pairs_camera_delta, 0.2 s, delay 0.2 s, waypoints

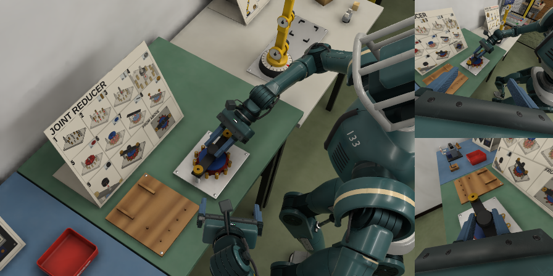R 19 31 1532, -68 72 13, -62 -66 42, 37. L 52 158 1167, 4 -40 91, 99 13 1, 110. Base. Camera 1363, 4 -57 -82

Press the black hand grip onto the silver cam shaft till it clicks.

R: position x=-1 y=+0 z=+0 rotation rx=+0.0 ry=+0.4 rz=-0.2 grip=+8 | L: position x=+0 y=+0 z=+0
